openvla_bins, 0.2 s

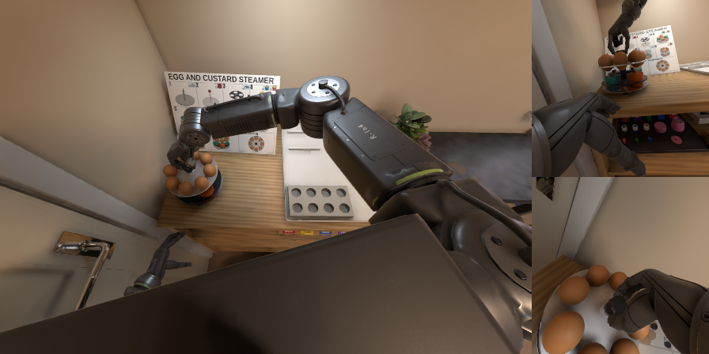R -261 -35 588, 3 50 87, -99 -11 9, 25, tips 12 21 104, 20 58 105, 5 59 105, -8 34 53, -18 33 48. L -264 238 581, 48 4 88, 33 92 -22, 81, tips 13 10 103, 18 -89 104, 3 -90 105, -11 -90 102, -24 -88 86. Base. Head -15 60. Camera 630, 0 -50 -87

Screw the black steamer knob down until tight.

127 128 127 128 167 197 31 129 127 128 128 128 128 128 128 128 128 128 127 128 128 127 128 128 128 128 128 128 255 128 128 128 128 128 128 128 128 128 128 128 128 128 128 128 128 128 128 128 128
